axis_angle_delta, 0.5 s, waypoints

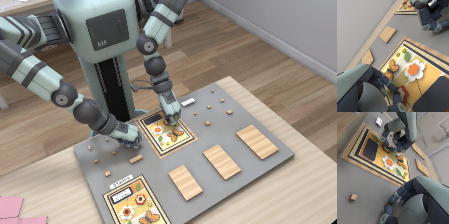R 488 -113 824, 0 0 -100, 50 86 0, 0, tips 15 29 90, 16 47 92, 5 36 62, -8 34 55. L 474 37 826, 0 0 -100, -100 0 0, 1, tips 14 -28 91, 16 -45 92, 6 -37 58, -8 -35 51. Base. Camera 1006 -243 1516, -61 32 -73, 51 86 -5

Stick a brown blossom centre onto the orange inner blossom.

right position: 0.0 0.0 0.0; gripper: 0.0; thumb: 0.0 0.2 -0.1; index: 0.0 -0.3 -0.2; middle: 0.1 0.0 -0.3; ring: 0.0 0.0 -0.3
left position: -0.3 0.0 -0.3; rotation: 0.23 0.92 -0.32 0.2; gripper: 0.3; thumb: 0.0 0.2 0.0; index: 0.0 -0.1 0.0; middle: 0.0 0.0 0.1; ring: 0.0 0.0 0.0
base: 0.0 0.0 0.0
